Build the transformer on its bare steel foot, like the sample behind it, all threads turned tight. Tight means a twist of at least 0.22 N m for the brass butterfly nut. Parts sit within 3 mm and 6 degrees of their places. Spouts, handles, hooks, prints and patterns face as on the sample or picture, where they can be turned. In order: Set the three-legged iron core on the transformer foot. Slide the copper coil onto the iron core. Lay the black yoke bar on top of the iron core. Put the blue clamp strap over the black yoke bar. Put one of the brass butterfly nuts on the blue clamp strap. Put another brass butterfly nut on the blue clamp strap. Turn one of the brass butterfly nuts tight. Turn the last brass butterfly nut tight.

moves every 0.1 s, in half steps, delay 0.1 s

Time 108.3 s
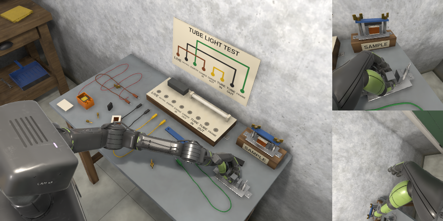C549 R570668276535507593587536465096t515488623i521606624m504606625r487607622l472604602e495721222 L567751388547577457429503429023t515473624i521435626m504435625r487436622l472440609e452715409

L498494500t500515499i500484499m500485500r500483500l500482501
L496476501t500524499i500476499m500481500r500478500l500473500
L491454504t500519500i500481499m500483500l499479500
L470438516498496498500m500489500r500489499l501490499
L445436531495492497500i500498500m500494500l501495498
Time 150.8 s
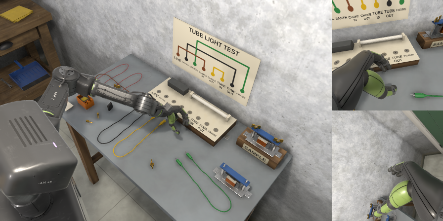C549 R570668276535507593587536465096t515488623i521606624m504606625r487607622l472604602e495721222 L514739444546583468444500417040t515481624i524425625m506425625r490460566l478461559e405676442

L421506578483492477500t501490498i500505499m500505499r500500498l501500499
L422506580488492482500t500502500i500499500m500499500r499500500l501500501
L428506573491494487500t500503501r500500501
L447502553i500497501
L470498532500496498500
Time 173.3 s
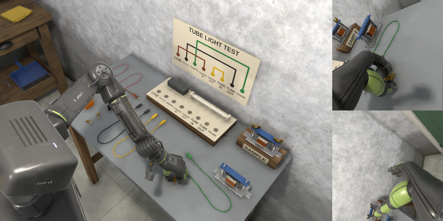C549 R570668276535507593587536465096t515488623i521606624m504606625r487607622l472604602e495721222 L511757388500600500400500507024t515474625i524433625m506437625r490460566l478461559e442668437

Li500503501m500505500
Lt500493499i500504500m500505500
Lt500494500i500506500m500505500
Lt500495500i500506500m500505500
Lt500496500i500506500m500505500
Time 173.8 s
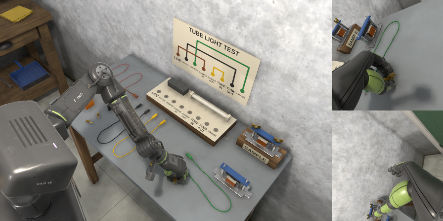C549 R570668276535507593587536465096t515488623i521606624m504606625r487607622l472604602e495721222 L512757388500600500400500507012t515468625i524438626m506443626r490460566l478461559e442668437

Lt500501500i500507500m500500499
Li500507499
Li499508499
Lt500494499i499504499m500502500
L494502501t501486496i498505498m500505498r500500498l501500499
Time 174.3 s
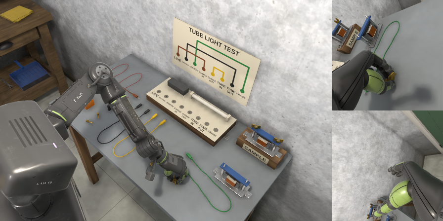C549 R570668276535507593587536465096t515488623i521606624m504606625r487607622l472604602e495721222 L512757388500600500400500507008t514468625i524444626m506445625r490460566l478461559e442668437

L494496501t502480494i498507497m500508497r500500497l501500497
L494486501t503481494i498509496
L496466501t503483494i498511496m499508497r500500497l501500497
L498452500r500500497
L498448500l500500498
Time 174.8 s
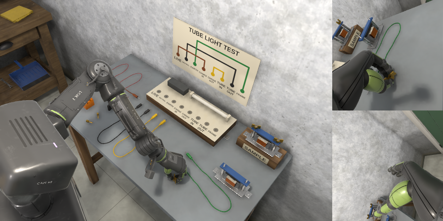C549 R570668276535507593587536465096t515488623i521606624m504606625r487607622l472604602e495721222 L511751388500600500400500507004t514464624i525443626m506447624r490460562l479461556e441664437

L498454500i496512495m500506497r500500497l500500498e485486505
L496472501e487496505
L496490501r500499497l500499498
hold
hold
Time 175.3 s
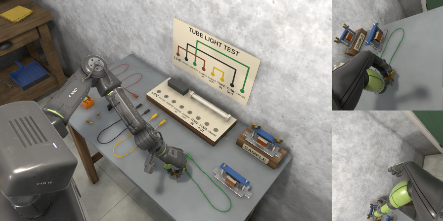C549 R570668276535507593587536465096t515488623i521606624m504606625r487607622l472604602e495721222 L511745388500600500400500507004t515464624i524443626m506447624r490459558l479460552e439661438

L521492504r500499499l500499499
L546484507500500498500
L571478511499500496500
L584474514499502496500r499499499l500499499
L589472516499502496500e553468469
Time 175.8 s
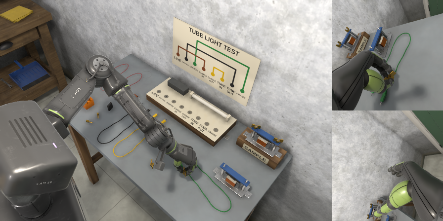C549 R570668276535507593587536465096t515488623i521606624m504606625r487607622l472604602e495721222 L525742390501600500400501507004t515464624i524443626m506447624r490458557l478458551e447658434

L587472516497502496500
L587472516
L589472516499502496500e543506471
L586474514499502494500
L580480515
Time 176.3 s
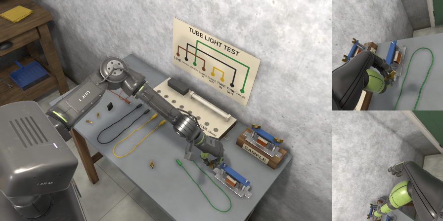C549 R570668276535507593587536465096t515488623i521606624m504606625r487607622l472604602e495721222 L550735394504600498401504509004t515464624i524443626m506447624r490458556l478458551e460655426

L559494511
L532510506500500498500
L509512502
L500502502
L496498503500500498500
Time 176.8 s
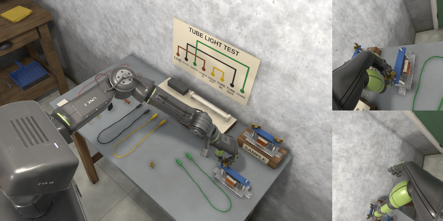C549 R570668276535507593587536465096t515488623i521606624m504606625r487607622l472604602e495721222 L559736395505600497401505509004t515464624i524443626m506447624r490458556l478458551e465659421

hold
hold
L498502500
L498504500
L498506500
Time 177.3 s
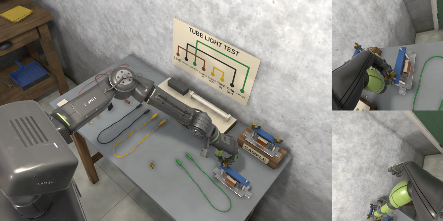C549 R570668276535507593587536465096t515488623i521606624m504606625r487607622l472604602e495721222 L559736396505600497401506509004t515464624i524443626m506447624r490458556l478458551e465660422

L496508501
L496508501
L498508500
L498504500
hold
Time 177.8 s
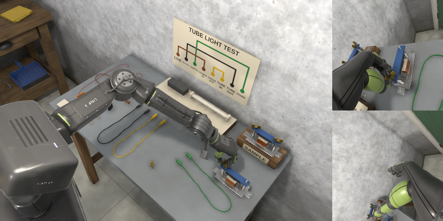C549 R570668276535507593587536465096t515488623i521606624m504606625r487607622l472604602e495721222 L559739396505600497401506509004t515464624i524443626m506447624r490458556l478458551e466661421

hold
hold
hold
L496496503
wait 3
L496500501t501492498i499507498m500503499
L496504501t499500500i500501500m500501500
L496504501t500502500i500498500m500498500
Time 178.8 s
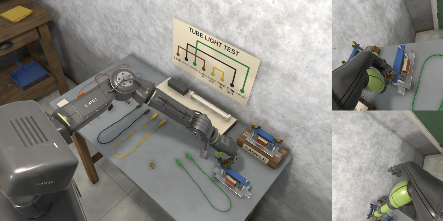C549 R570668276535507593587536465096t515488623i521606624m504606625r487607622l472604602e495721222 L559739396506600497401506509005t515465624i525442626m506447625r490458556l478458551e465662421

L496502501t500504500i500496500m500496500
L496500501t500510500i500489500m500487500r500501502l500501501
L496496501t500516500i501480499m500477500r501503503l501502505
L498474500t500512500i499486498m500481500r500501506l500501503
L490452500i499494499m500491501r500500504l501502505e493468505
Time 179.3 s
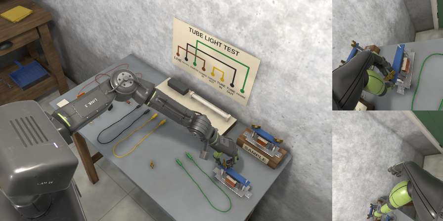C549 R570668276535507593587536465096t515488623i521606624m504606625r487607622l472604602e495721222 L559739396505600497401506509035t514478624i525427626m506429625r490460559l478459554e465661422

L458448504500498500500r500501503l500501504e468450522
L423458511500494502500i499501500m501501500r500500502
L397478516501490504500r500500502
L387496516501490504500i500501500r500500502l501500501
L383510516500490502500r500500502l501500501
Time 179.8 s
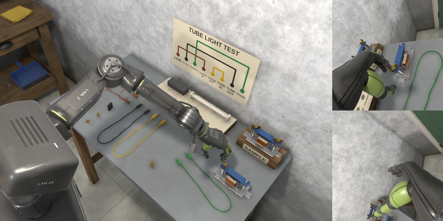C549 R570668276535507593587536465096t515488623i521606624m504606625r487607622l472604602e495721222 L542730398504600498400505504041t514481624i523425625m507425625r490460564l478461558e450651432

L385516516500490502500
L387520514501490504500r500499501e411512537
L387524514501492504500e416516528
L388528513501492504500e409530526
L389532515499490504500e398548521
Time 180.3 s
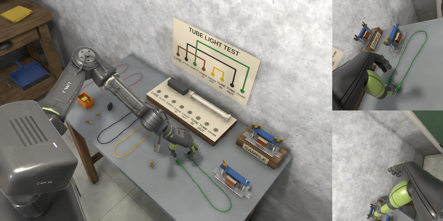C549 R570668276535507593587536465096t515488623i521606624m504606625r487607622l472604602e495721222 L512735402503600499400503496041t514481624i524425625m507425625r490460566l479461559e426656441

L393538514499490504500e403546513
L401540513500492502500
L428542508500496502500
Re498500500 L460538504500498502500e467530498
L484522501
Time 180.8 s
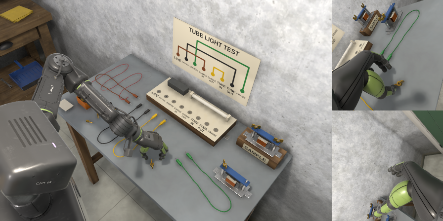C549 R569668276535507593587536465096t515488623i521606624m504606625r487607622l472604602e495721222 L488747406501600500401501489041t514481624i524425625m507425625r490460566l479461559e405666443

hold
L500500500
hold
L500500498t501495500i500505500m500504500
L502510500500498500500
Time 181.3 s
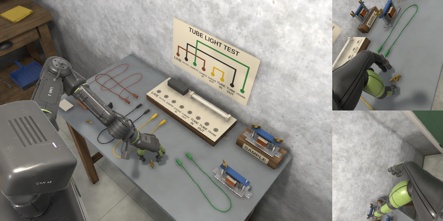C549 R570668276535507593587536465096t515488623i521606624m504606625r487607622l472604602e495721222 L487748406500600500401500488036t515479624i524428625m507427625r490460566l479461559e405667443

L504524501t500495500i500505500m500504500
L505534503t500496500i500505500m500504500
L502536502t500496500i500505500m500504500
L500530500t500496500i500505500m500504500
L498522498t500496500i500505500m500504500
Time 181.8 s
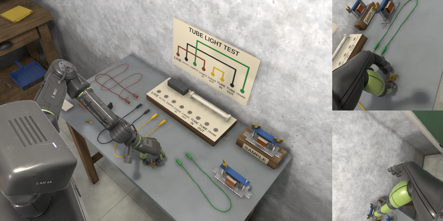C549 R570668276535507593587536465096t515488623i521606624m504606625r487607622l472604602e495721222 L488757406500600500401500488023t515473624i524436625m507433625r490460566l479461559e409671443

L498512500t500496500i500505500m500504500
Lt500496500i500505500m500504500
L498502500500498502500t500495500i500505500m500504500
Lt500494500i500505500m500504501
L498502500500500500500t500494500i500505500m500504501
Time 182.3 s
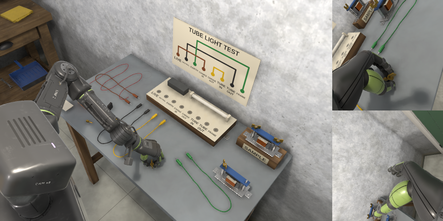C549 R570668276535507593587536465096t515488623i521606624m504606625r487607622l472604602e495721222 L488757406500600500401500487013t515469625i524443626m507439626r490460566l479461559e410672443

L498502500t500493500i500506500m500505500
Lm500506500
Lt500498499i499500499m500506499
Lt501492498i499504499m500502499
Lt501485495i498507497m499504497r500500498l500500499
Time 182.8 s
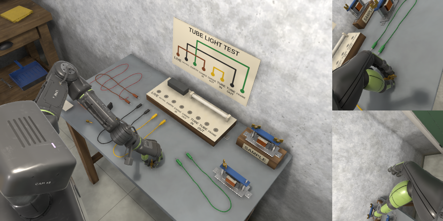C549 R570668276535507593587536465096t515488623i521606624m504606625r487607622l472604602e495721222 L488757406500600500401500487008t515468625i524446626m507444626r490460566l479461559e410672443

Lt502478493i498510497m499506496r500500497l500500497
Lt502477492m499508496
L498494500t502479493i498508497r500500497l501500497
L498484500r500500497
L500466500t503482493m500510495l501499498
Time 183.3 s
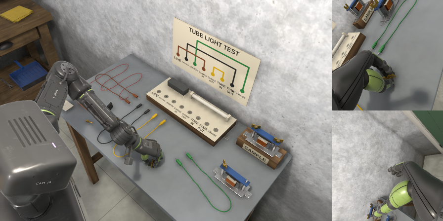C549 R570668276535507593587536465096t515488623i521606624m504606625r487607622l472604602e495721222 L488755406500600500401500487004t514464625i524448626m506443626r490460561l479460555e409671443

L498452500t503482494i497509496r500500497l500500498
L498448500
L498454498r500499497l500500498e490478500
L498472498e496482501
hold
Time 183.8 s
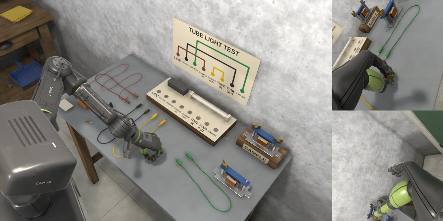C549 R570668276535507593587536465096t515488623i521606624m504606625r487607622l472604602e495721222 L488745407500600500401500487004t514465625i524448625m507443625r490459557l479460552e406666443

Lt503481493i498507497r499499499l500499499
hold
hold
Lr500499499l500499499
hold
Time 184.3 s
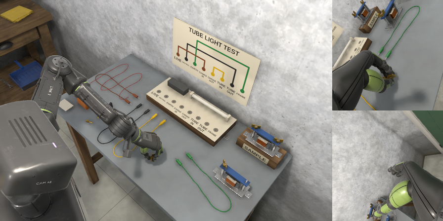C549 R570668276535507593587536465096t515488623i521606624m504606625r487607622l472604602e495721222 L488745406500600500401500487004t514464625i524448625m507443626r490458556l478458551e406666443

L500500500
hold
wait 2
L521484492502498500500
L546472485502496500500
L569460479500494500500
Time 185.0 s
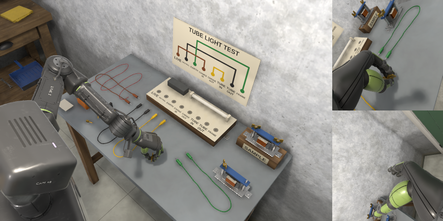C549 R570668276535507593587536465096t515488623i521606624m504606625r487607622l472604602e495721222 L492744405500600500401500486004t514464625i524448625m507443626r490458556l478458551e411665443

L581456474500492500500
L586454471502492498500
L588458471502492498500e596478480
L590462471502492498500e595478474
L592466470502492498500e592482468
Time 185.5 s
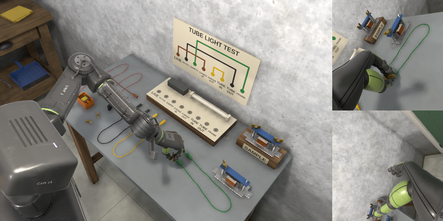C549 R570668276535507593587536465096t515488623i521606624m504606625r487607622l472604602e495721222 L514733398500600501402501479004t514464625i524448625m507443626r490458556l478458551e436660439

L590472471502492498500e589488463
L594476470502492498500t504482494m499511494r500499500e587492457
L594484470502490498500e588498449
L596490469502490498500e583500443
L596490469502492498500
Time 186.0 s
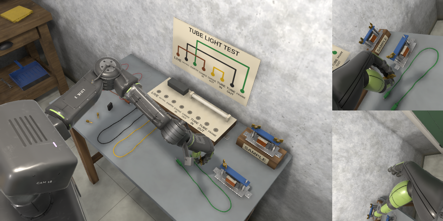C549 R570668276535507593586536465096t515488623i521606624m504606625r487607622l472604602e495721222 L540728390501600502404502471004t516465625i524447625m507443625r490457556l478458551e459658426

L594496470502492498500
L594504470501492496500
L592512472501492496500
L592516472502492498500
L588520473502492498500
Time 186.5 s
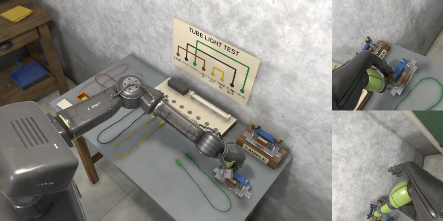C549 R570668276535507593587536465096t515488623i521606624m504606625r487607622l472604602e495721222 L566729382502600502407503464004t516465625i524447625m507443625r490457556l478458551e478664406

L561526480501494496500t501481494
L533528492
L510518500
L499506504
hold
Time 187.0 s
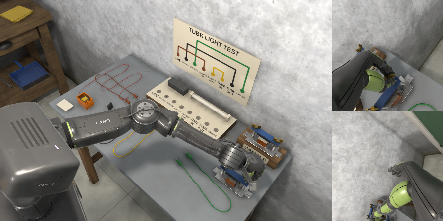C549 R570668276535507593587536465096t515488623i521606624m504606625r487607622l472604602e495721222 L578735378503600503408504461005t516465625i524447625m507443625r490457556l478458551e484670395

hold
L494502499493498503500
L490504502485498505500
L491506504487500505500
L494504503
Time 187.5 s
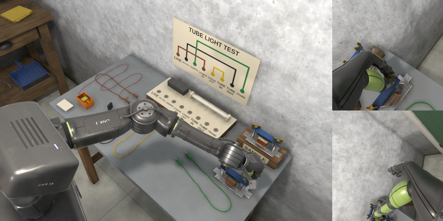C549 R570668276535507593587536465096t515488623i521606624m504606625r487607622l472604602e495721222 L577736378501600497408499460005t516465625i524447625m507443625r490457556l478458551e483672397

L496506501
L496508501
L496510501t500481493m499510496
L496508501
hold
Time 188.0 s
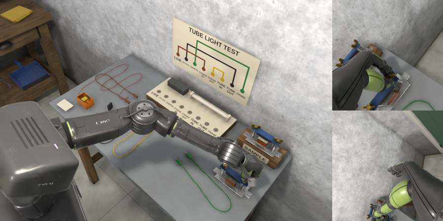C549 R570668276535507593587536465096t515488623i521606624m504606625r487607622l472604602e495721222 L577739378500600495408498460004t515465625i524447625m507443625r490457556l478458551e483673396

hold
hold
Lt503483494m499512494
hold
hold
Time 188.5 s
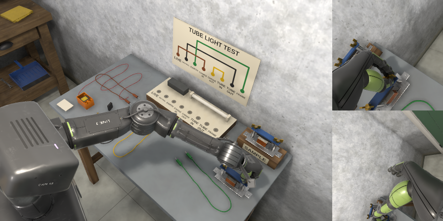C549 R570668276535507593587536465096t515488623i521606624m504606625r487607622l472604602e495721222 L577739378500600495408498460004t514464625i524447625m507442626r490457556l478458551e483673396

L496496503
hold
hold
L496500501t502487496i498506498m499509496
L496502501t501495499i499502500m500503499
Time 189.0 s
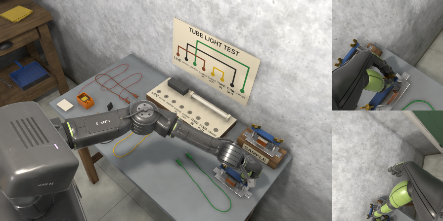C549 R570668276535507593587536465096t515488623i521606624m504606625r487607622l472604602e495721222 L577739378500600495408498460004t514464625i524447625m507443626r490457556l478458551e483673396

L496504501t500501500i500499500m500499500
Lt500503500i500497500m500497500
Lt500505499i501493500m500495499
L496494503t500513499i500482500m500485499r500502503l500502504
L498470502503504493500t500510500i499484499m500489500r500503504l500501503
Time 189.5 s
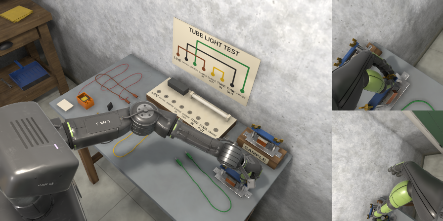C549 R570668276535507593587536465096t515488623i521606624m504606625r487607622l472604602e495721222 L577740378500600495408498460019t514471624i525438626m507435625r490457557l478459552e483674396

L500442500506510487500t500506500i498492499m500494500r500501505l501502506
L500428502508516480500r500501503l501500503
L503430504510520476500t501499500i500502500m500501500l500500503e482462536
L505458503509524474500r500500502l500500502
L505492503509524472500r500500502
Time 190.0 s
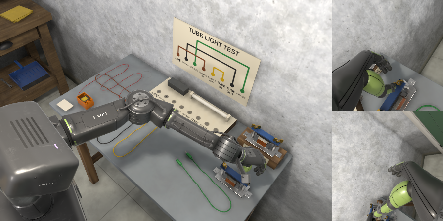C549 R570668276535507593587536465096t515488623i521606624m504606625r487607622l472604602e495721222 L579725379516599501405516473032t515477624i524430625m507429625r490460562l478460557e478666405

L503526504508520476500r500500502
L502538502506516480500r500500502l501500501
L500528500504508489500r500500502
Lr500500502
Ll500501501
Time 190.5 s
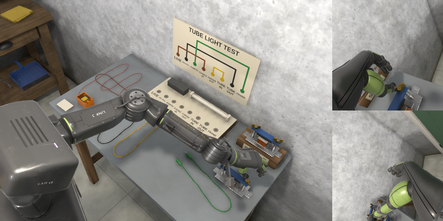C549 R570668276535507593587536465096t515488623i521606624m504606625r487607622l472604602e495721222 L581731379532595504406533487031t515476625i524430625m506430625r490460565l479460559e476672409

hold
Li500499500
Lt515494500i501489501m500495502r500500501
Lt540475492i502465497m500477504r499500517l500500504
Lt550456477i502446486m499446497r496473548l496492530
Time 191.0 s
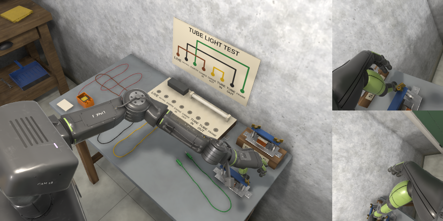C549 R570668276535507593587536465096t515488623i521606624m504606625r487607622l472604602e495721222 L580731379532595504406532487035t533469624i525416626m507422628r490461570l479461561e476672409

Lt535442461i501443473m498432482r493422546l487457544
Lt501441456i500465478m498446475r493403515l479424523
Li500485488m499476484r496425483l485427495
Lt490485489i500494494m499492493r500476488l495468489
Lt497501502i497507507m499504503r501496497l500491493
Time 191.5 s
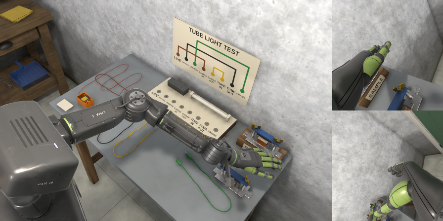C549 R570668276535507593587536465096t515488623i521606624m504606625r487607622l472604602e495721222 L580731379532595504406532487028t560398575i526359600m504350607r483362605l460385593e476672409

Lt499515510i491537524m499541519r501525514l501507505
Lt489528513i491571528m500588504r503568510l506536512
Lt478539508i495578514m502592467r506591476l515570493
Lt467543496i499552502m503558449r506567450l516565465
Lt475531493r503527457l504536458
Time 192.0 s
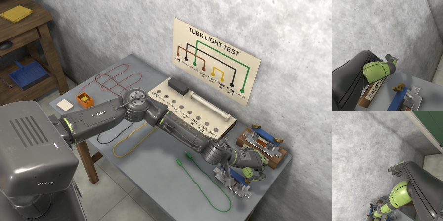C549 R570668276535507593587536465096t515488623i521606624m504606625r487607622l472604602e495721222 L580731379532595504406532487000t532444585i517448626m506455581r490459579l473460576e476672409

Lt486516496i500504499r501504481l505508474
Lt493505499i501504499r500501493l503500494
L496500501t497502499i500504499r500500496l502500497
L496512501502502500500i500503499
L498524500r500499499
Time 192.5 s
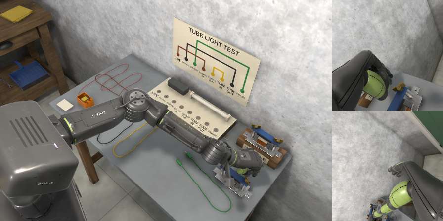C549 R570668276535507593587536465096t515488623i521606624m504606625r487607622l472604602e495721222 L580733379532595504406532488000t522456581i517452625m506456575r490460567l478461560e476673409

L498528500t499501499
L498526500
L496528499t500500499
L495524497e502514491
L491514485e506506491
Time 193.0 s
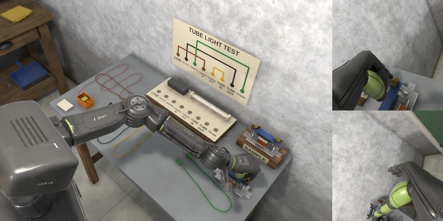C549 R570668276535507593587536465096t515488623i521606624m504606625r487607622l472604602e495721222 L580740379532595504406532488000t521456580i517453624m506456575r490460566l478461560e476678407

L485502472
L473498475
L463498489
L460498504
L465498519
